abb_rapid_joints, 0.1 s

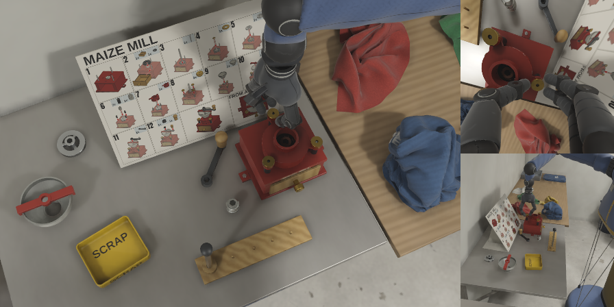R joints 100 48 -112 113 -74 0 146, 691 -288 143, 0 1 -100, 99 13 0, 25, tips 0 -25 176, 15 23 178, -15 23 178. Torso joints 762. Base. Camera 249 66 1213, 35 -19 -92, -50 -86 -1
MoveAbsJ [99.9,48.4,-112.0,112.7,-73.7,0.3,145.5], vmax, fine, tool0;
g_MoveTo 25.4;
Set_thumb [0.0,-24.9,176.3];
Set_index [15.2,22.8,177.7];
Set_middle [-15.2,23.1,178.3];
Set_torso [762.0];
Set_base [0.0,0.0,0.0];

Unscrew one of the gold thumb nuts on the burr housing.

MoveAbsJ [99.8,48.4,-112.0,112.7,-73.7,0.2,160.6], vmax, fine, tool0;
g_MoveTo 17.1;
Set_thumb [0.0,-20.9,176.3];
Set_index [15.2,18.8,177.7];
Set_middle [-15.2,18.1,178.2];
